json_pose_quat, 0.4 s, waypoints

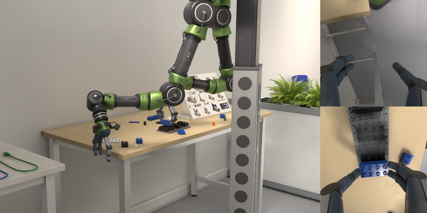R 321 -75 840, -1 0 -100, -92 39 1, 57, tips 0 -36 144, 12 38 146, -12 38 146. L 427 509 802, 0 0 -100, -77 64 0, 88, tips 0 53 145, 12 -52 146, -12 -52 146. Base. Camera -322 2029 1310, 30 -94 -17, -95 -31 0
{"right": {"position": [0.321, -0.075, 0.840], "rotation": [0.003, 0.554, -0.832, -0.003], "gripper": 0.057, "thumb": [0.000, -0.036, 0.144], "index": [0.012, 0.038, 0.146], "middle": [-0.012, 0.038, 0.146]}, "left": {"position": [0.427, 0.509, 0.802], "rotation": [0.000, 0.424, -0.906, 0.000], "gripper": 0.088, "thumb": [0.000, 0.053, 0.145], "index": [0.012, -0.052, 0.146], "middle": [-0.012, -0.052, 0.146]}, "base": [0.000, 0.000, 0.000]}

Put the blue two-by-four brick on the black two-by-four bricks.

{"right": {"position": [0.323, -0.074, 0.834], "rotation": [0.005, 0.554, -0.832, -0.012], "gripper": 0.043, "thumb": [0.000, -0.007, 0.135], "index": [0.012, 0.011, 0.140], "middle": [-0.012, 0.011, 0.140]}}
